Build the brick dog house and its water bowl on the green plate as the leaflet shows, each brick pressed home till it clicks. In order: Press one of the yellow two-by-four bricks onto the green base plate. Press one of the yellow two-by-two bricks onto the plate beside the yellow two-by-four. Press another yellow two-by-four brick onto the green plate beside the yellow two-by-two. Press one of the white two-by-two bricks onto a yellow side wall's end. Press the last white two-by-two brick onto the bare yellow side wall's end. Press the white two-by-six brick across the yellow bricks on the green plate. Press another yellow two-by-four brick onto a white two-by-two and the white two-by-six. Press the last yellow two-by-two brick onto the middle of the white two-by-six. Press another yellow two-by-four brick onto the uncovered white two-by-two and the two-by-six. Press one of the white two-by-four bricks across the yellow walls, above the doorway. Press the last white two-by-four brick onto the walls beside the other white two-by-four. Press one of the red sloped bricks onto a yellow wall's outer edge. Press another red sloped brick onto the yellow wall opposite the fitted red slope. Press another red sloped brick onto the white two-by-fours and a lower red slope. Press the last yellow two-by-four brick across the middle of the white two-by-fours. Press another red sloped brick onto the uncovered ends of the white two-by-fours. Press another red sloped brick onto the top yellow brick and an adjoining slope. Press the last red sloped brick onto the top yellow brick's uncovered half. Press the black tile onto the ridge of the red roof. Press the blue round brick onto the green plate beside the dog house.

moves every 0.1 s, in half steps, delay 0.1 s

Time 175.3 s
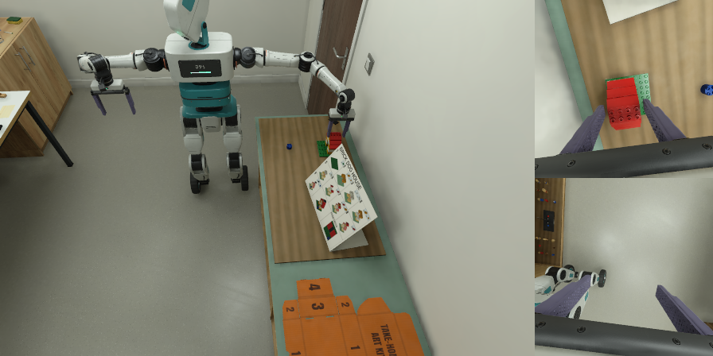C551 R325756553500600500400500491128e283722605 L603800573500600500400500497075e557725632

L516486591500476500500e497448565
L520522612500470500500e493450564
L519546614500468502500e489460553
L519554614500466502500e490470541
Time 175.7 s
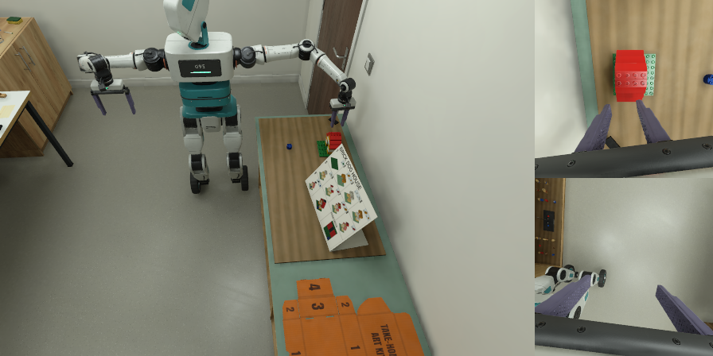C551 R325756553500600500400500491128e283721606 L607803595500600500403500476049e555714645

L520556612500466500500
L519556614500468500500
L519554614502468500500
L520554610502468498500
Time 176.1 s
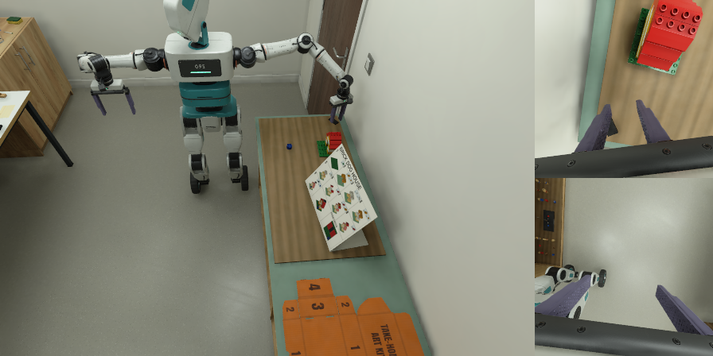C551 R325756553500600500400500491128e283721606 L611814617499600499411499455049e554711650

L516556601500470498500
L511548574500478500500
L508538542502488500500
L503522517
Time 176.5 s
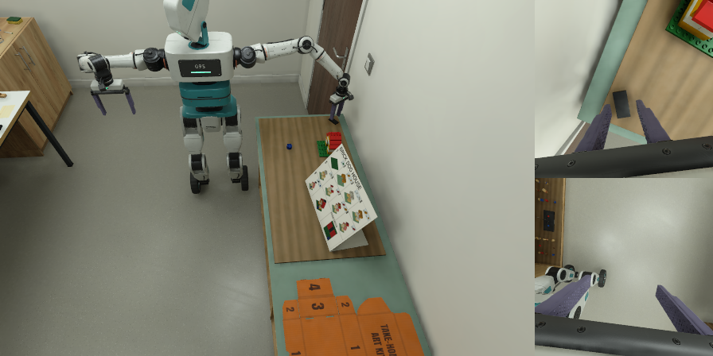C551 R325756553500600500400500491128e283721606 L615825637500600499422499438049e554716649

hold
L500500500500500500500
hold
hold
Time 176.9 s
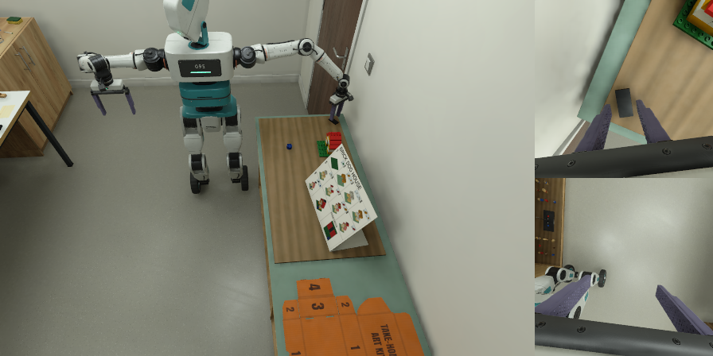C551 R325756553500600500400500491128e283721606 L615826637500600500422500437049e554716649

hold
hold
hold
L498500498
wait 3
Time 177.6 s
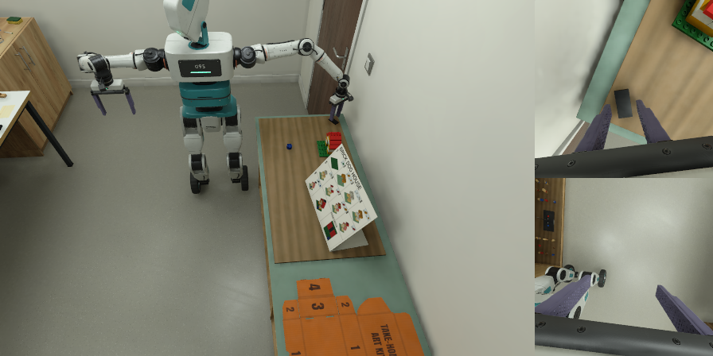C551 R325756553500600500400500491128e283721606 L615826637500600500422500437049e554716649

L500518502
L500534502
L500532498
L502522500500500498460
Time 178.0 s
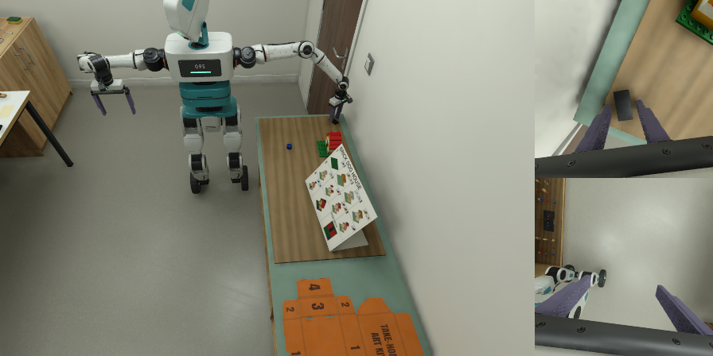C551 R325756553500600500400500491128e283721606 L615831637500600500422499438049e555718647

L500512502500500498460
L498506500500500500460
L500502500500500500461
hold
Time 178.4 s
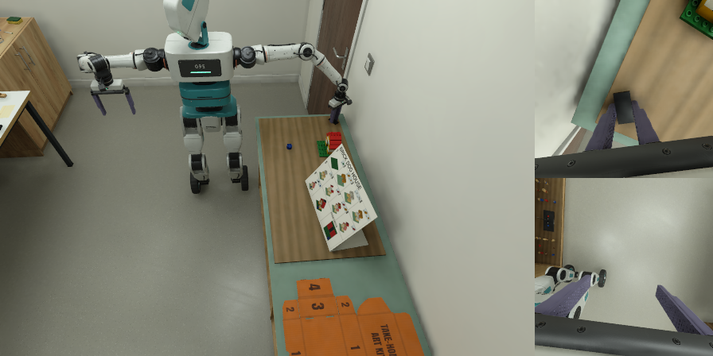C551 R325756553500600500400500491128e283721606 L615833637500600500422500437031e555720645

hold
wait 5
L496472489500492500500
L493442472500484502500
L492420451500472500500e490458531
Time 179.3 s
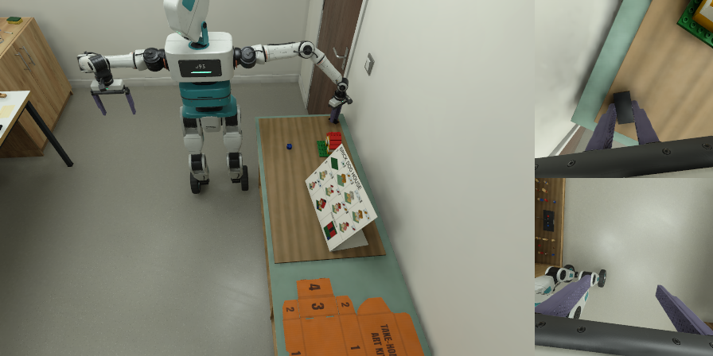C551 R325756553500600500400500491128e283721606 L614829635500600500425500434031e555718647

L486412428500462500500e489458522
L487410416500458500500e492464511
L483412413500456502500
L482422407500454502500
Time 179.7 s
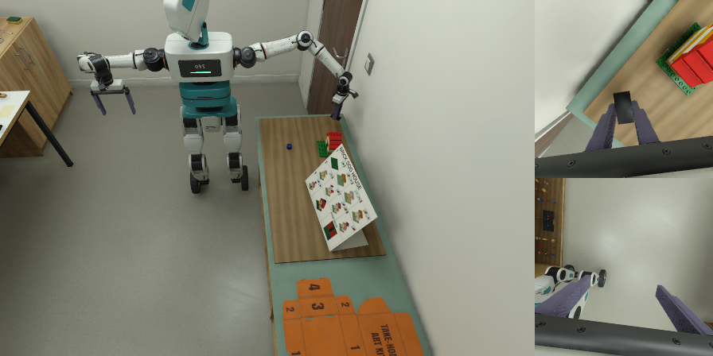C551 R325756553500600500400500491128e283722605 L611810619501600500446501416031e553709652

L482434400500454502500
L480454390500456502500
L479474383500456500500
L478492379498456500500
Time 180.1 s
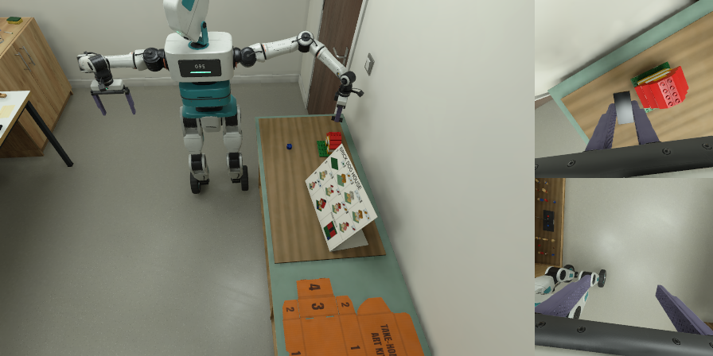C551 R325756553500600500400500491128e283721606 L607797597500600501477501403031e554708647

L481506386498458500500
L486518420498472500500
L493524456498486500500
L498518481
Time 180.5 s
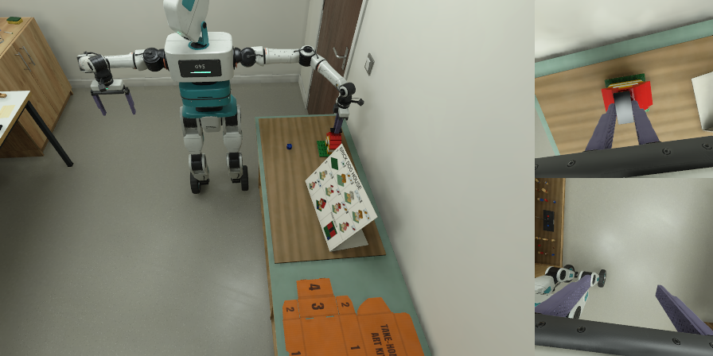C551 R325756553500600500400500491128e283721606 L603799576500600500502500400031e557721635

L499512494
L500506500
hold
hold
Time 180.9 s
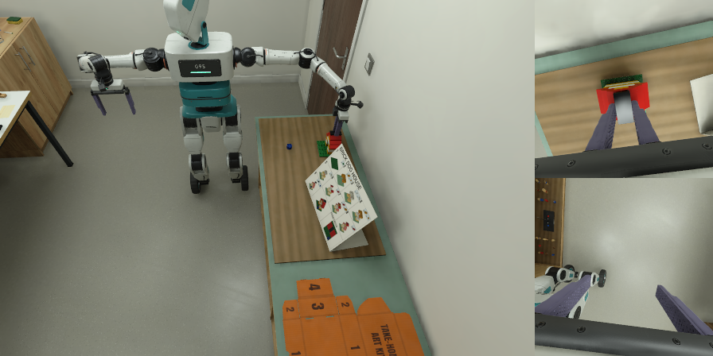C551 R325756553500600500400500491128e283721606 L603801575500600500503500400031e557723634

L500504500
L502506500
L502506500
L502504500
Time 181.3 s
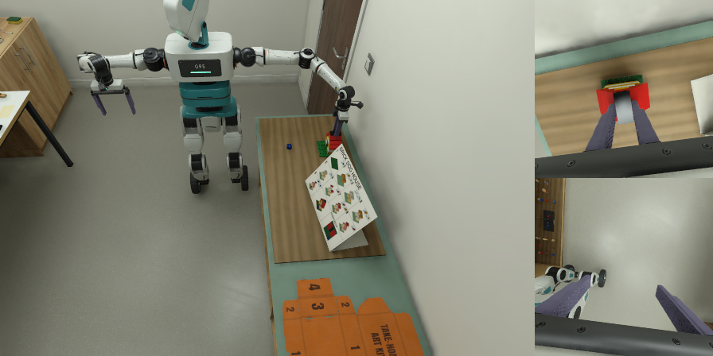C551 R325756553500600500400500491128e283721606 L603802575500600500503500400031e557723633

L500504502
L500506502
L500516502502500500500
L500528502
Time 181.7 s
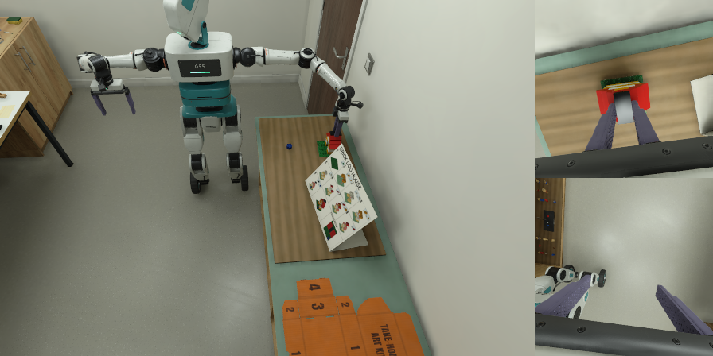C551 R325756553500600500400500491128e283721606 L603802575500600499503499400031e557723634

L500540500
L500550500
L500546502
hold
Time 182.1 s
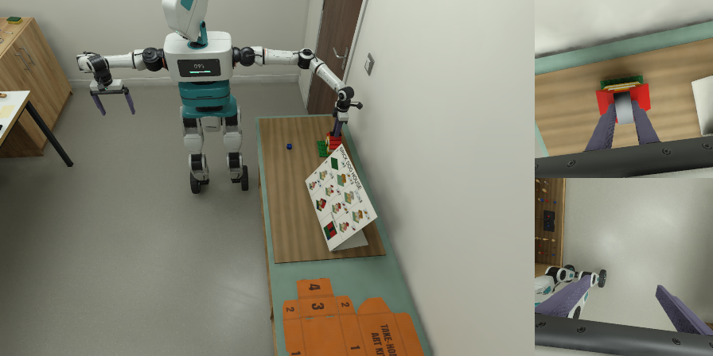C551 R324756553501600500400501491128e283721606 L603803575501600499504499400031e557724633

hold
L500524502
L500506502504502501513
L500502502
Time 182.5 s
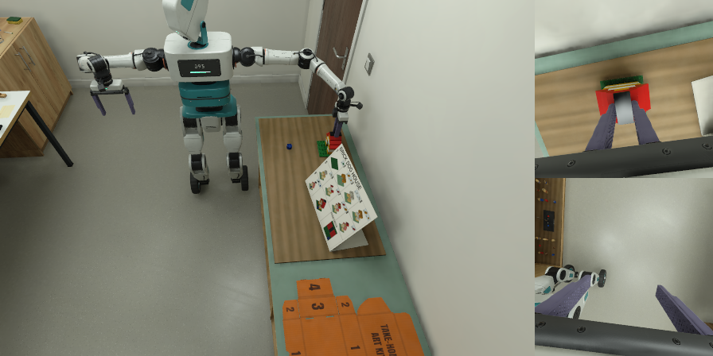C551 R325756553500600500400500491128e283721606 L603803575501600499503499400031e557724633

hold
hold
L498494500
L494468499
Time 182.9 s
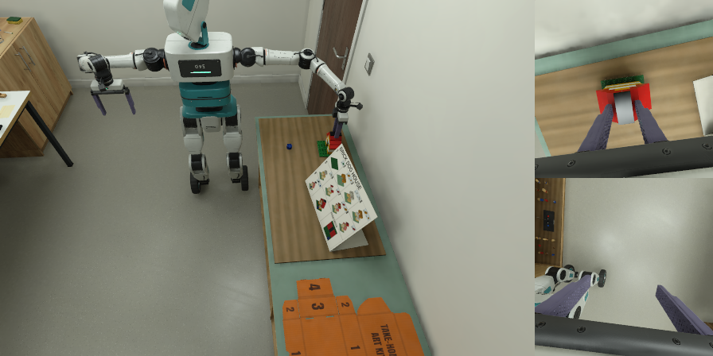C551 R325756553500600500400500491128e283721605 L603803575500600500503500400044e557724633

L484448499500500500506
L447468499500498500500
L408504500500496500500
L391536502500494502500e490454539
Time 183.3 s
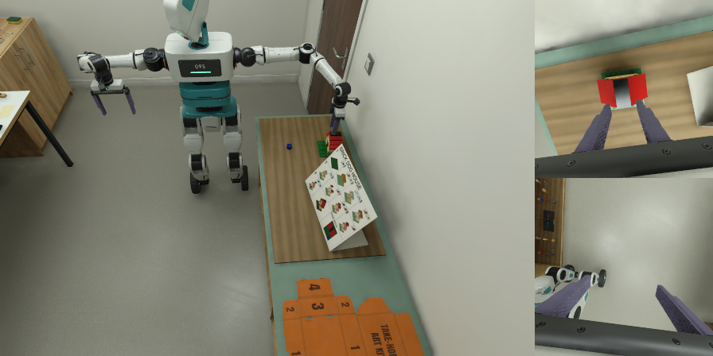C551 R325756553500600500400500491128e283721605 L592797575501600500504500400050e556715639

L391552502500494502500e493474525
L394556501500494502500
L394556501500494502500
L392556500500494502500
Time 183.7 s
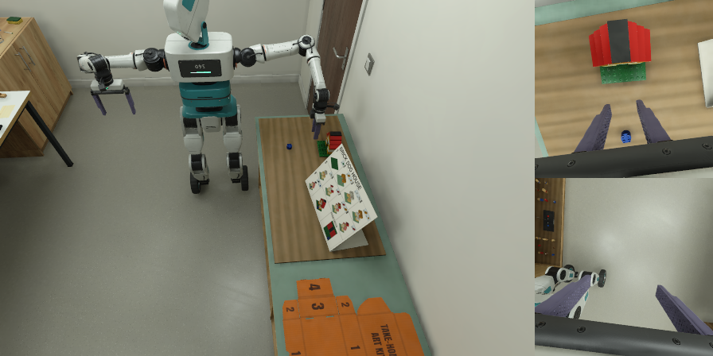C551 R325756553500600500400500491128e283722605 L568809575501600500509500400050e555710643

L392556500500494502500
L396558501500494502500
L404556501
L431548500500496502500
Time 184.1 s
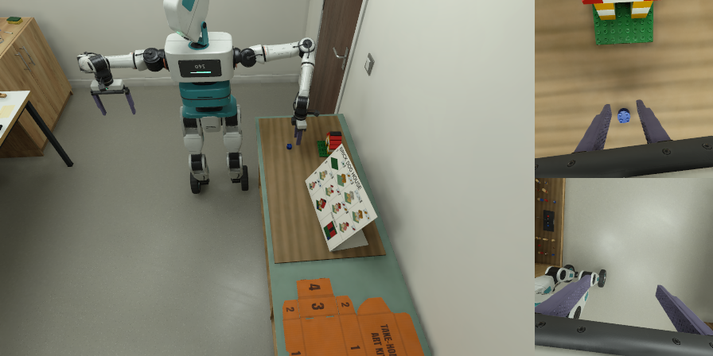C551 R325756553500600500400500491128e283722605 L545821576501600500513500401050e556715639

L463536501
L486520499
L496506499
hold
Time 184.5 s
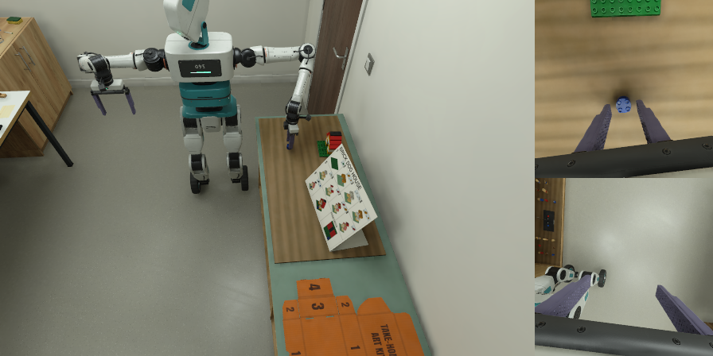C551 R325756553500600500400500491128e283722605 L540826576500600500514500401050e557719637

hold
L502512500
L502524502
L500526502
L502518500500500498460
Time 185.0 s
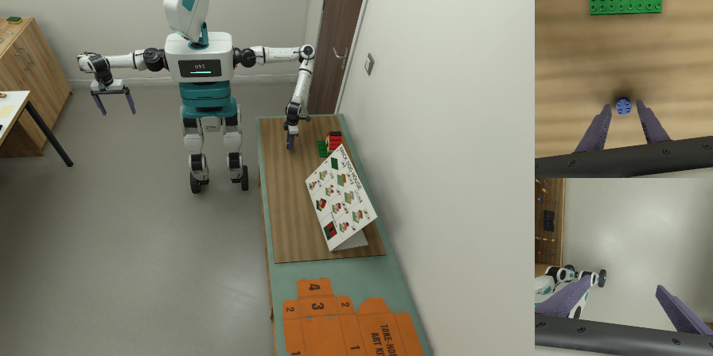C551 R325756553500600500400500491128e283722605 L540830576500600500514500401050e557721636

L500510498500500500460
L500504500500500500460
L500502500
L500500500500500500463
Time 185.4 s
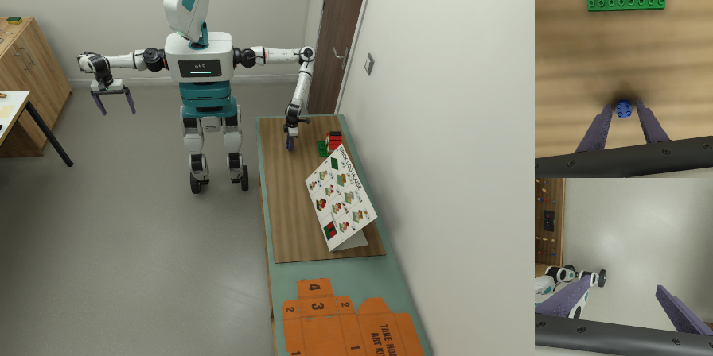C551 R325756553500600500400500491128e283722605 L541832576500600500514500401031e557722636

hold
hold
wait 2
L506474499
L517452495
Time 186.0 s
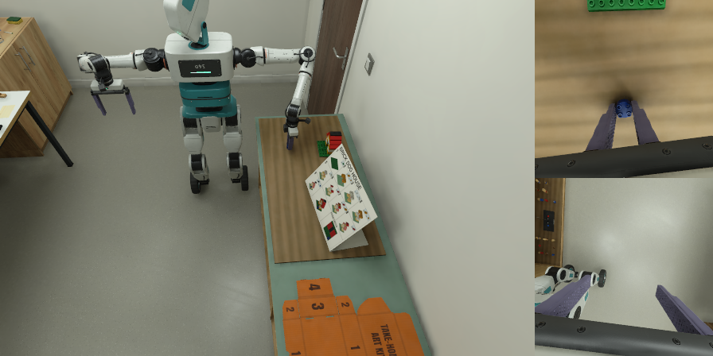C551 R325756553500600500400500491128e283722605 L541831576500600500514500401030e557720637

L548456487500504500500
L580472478502506500500
L595486473500506500500
L599498473500506500500
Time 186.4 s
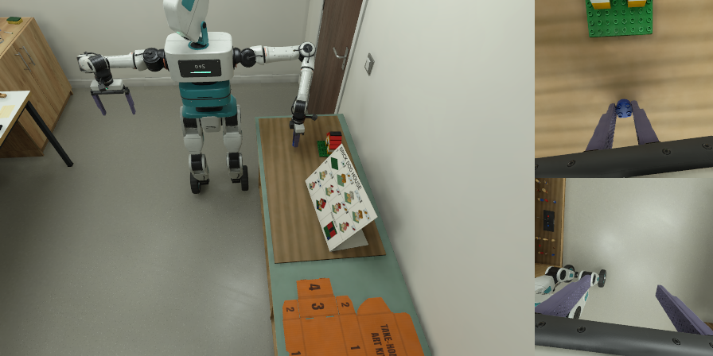C551 R325756553500600500400500491128e283722605 L554823572500600500511500401030e557719637

L600502471500506498500
L600504471500508498500
L600506471498508498500
L593510474498506498500
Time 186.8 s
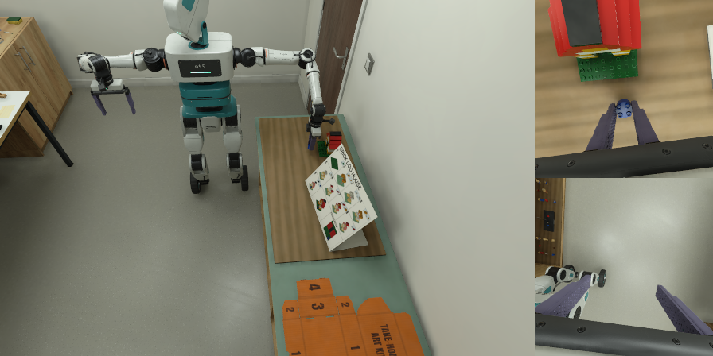C551 R325756553500600500400500491128e283722605 L573823567499600501507501400030e557726633

L565520483
L535526491500502498500
L515520497
L504512499
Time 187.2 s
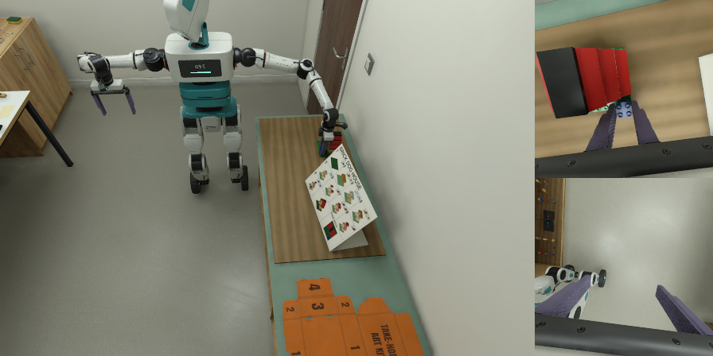C551 R325756553500600500400500491128e283722605 L587827563499600500504500400030e556735626

hold
hold
hold
L500504502500502500500
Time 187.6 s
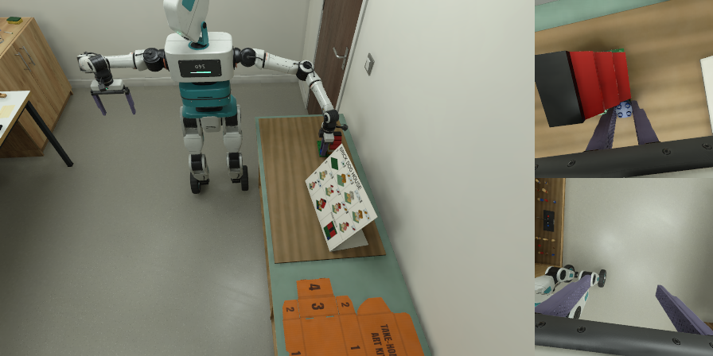C551 R325756553500600500400500491128e283722605 L588828563500600500503500400030e556736626

L500508502
L500508500
L500504500
L500504500
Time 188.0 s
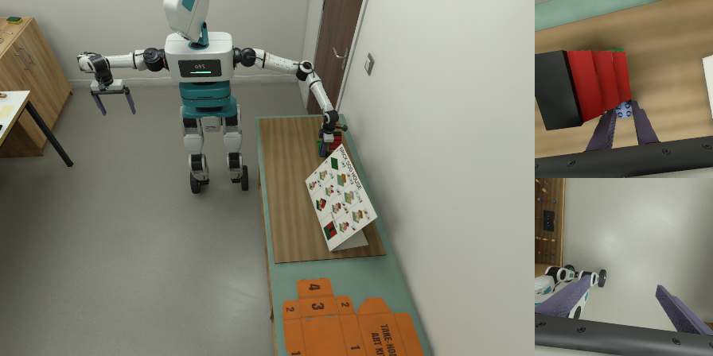C551 R325756553500600500400500491128e283722605 L588829563500600500502500400030e555737625

hold
L500512500
L500520500
L500526500
L500528500
hold
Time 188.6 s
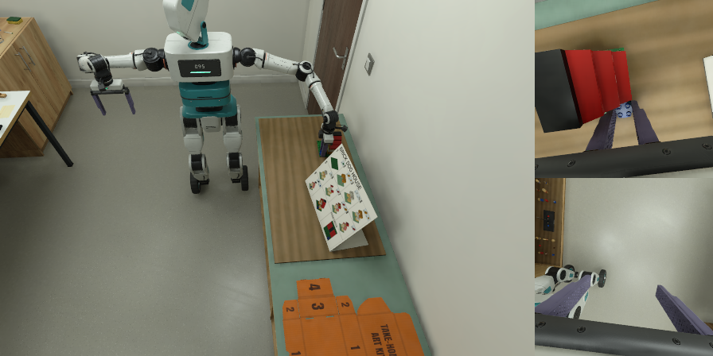C551 R325756553500600500400500491128e283721605 L588830563500600500503500400030e555737625

hold
hold
L500516500
L500504500500502500514
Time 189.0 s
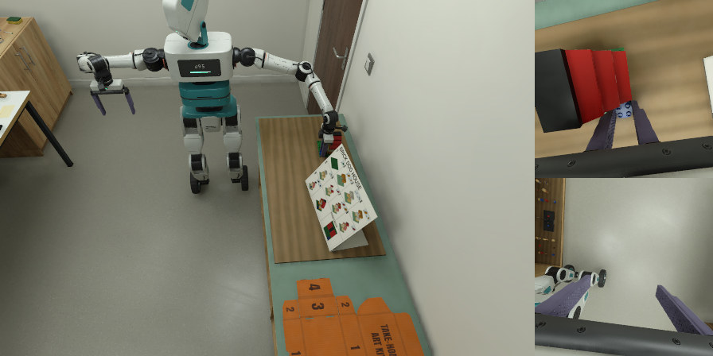C551 R325756553500600500400500491128e283722606 L588830563500600500503500400030e555738625

L500502500
hold
hold
hold
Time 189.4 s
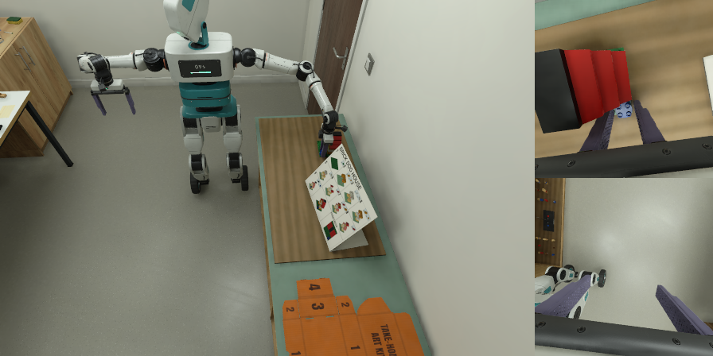C551 R325756553500600500400500491128e283722605 L588830563500600500502500400044e555737625

hold
L500494500
L498472500
L493444496500498500540
L475424491500500500540
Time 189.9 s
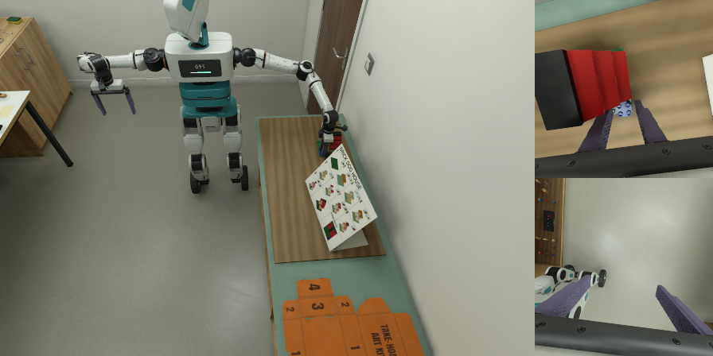C551 R325756553500600500400500491128e283722605 L588828563500600500502500400044e556736626

L456414485500500500540
L443414478500500500531
L437418477
L436420475
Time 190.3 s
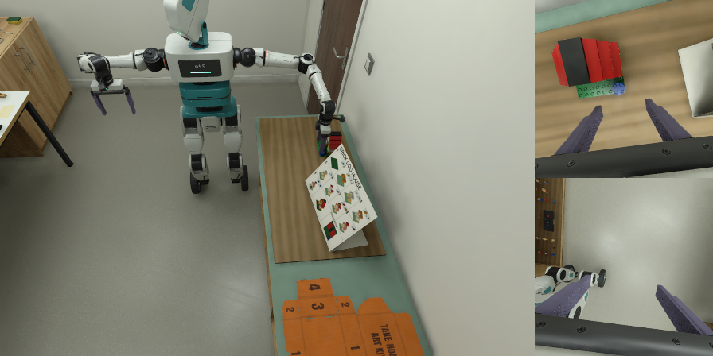C551 R325756553500600500400500491128e283722605 L577808559501600500502500400085e557727631

L437426477
L453444482
L470464488
L485484493
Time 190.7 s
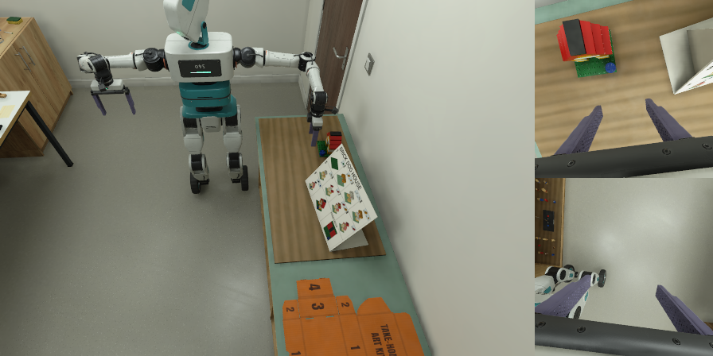C551 R325756553500600500400500491128e283722605 L566793555501600500502500400085e557727629

hold
hold
hold
hold
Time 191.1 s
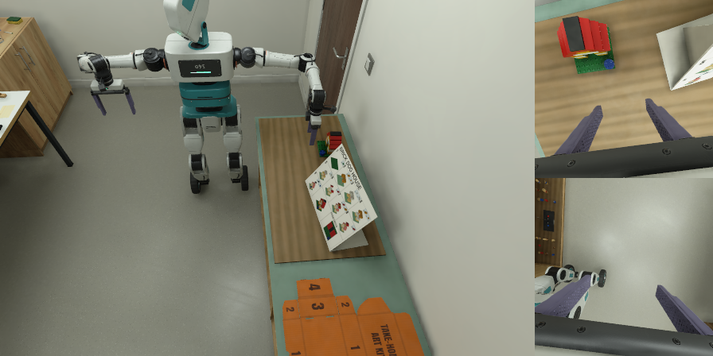C551 R325756553500600500400500491128e283722605 L564792554500600500502500400085e557727629

hold
hold
hold
hold
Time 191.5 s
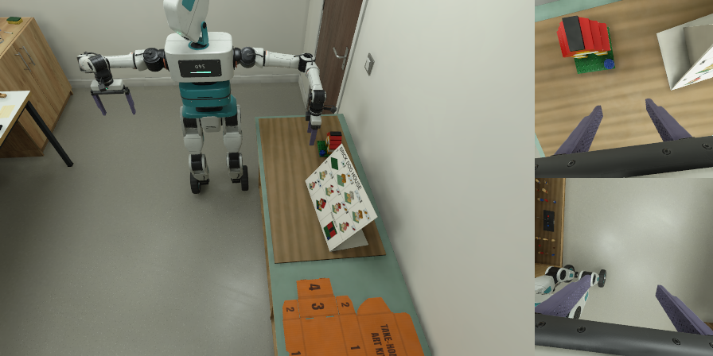C551 R325756553500600500400500491128e283722605 L564792554500600500502500400085e557727629

hold
hold
hold
hold
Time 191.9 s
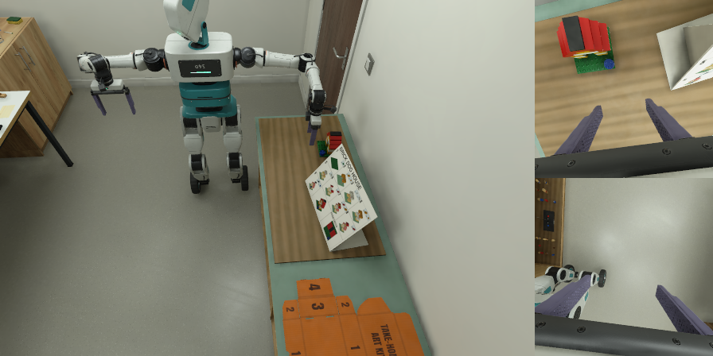C551 R325756553500600500400500491128e283722605 L564792554500600500502500400085e557727629

done
